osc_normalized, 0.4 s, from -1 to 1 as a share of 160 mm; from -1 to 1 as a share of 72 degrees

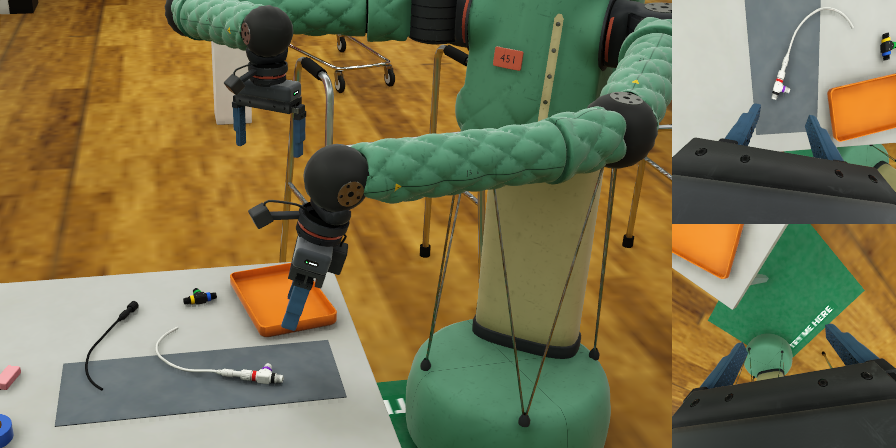R 663 -330 188, 0 0 -100, 0 -100 0, 110. L 1050 -65 122, 9 -27 -96, -92 -39 3, 64. Camera 2025 480 785, -81 -40 -43, -45 89 1

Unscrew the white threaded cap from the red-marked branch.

[-0.003, 0.001, 0.001, 0.000, 0.000, 0.000, -1.00, 0.171, -0.140, -0.261, -0.008, -0.012, -0.063, -0.16]
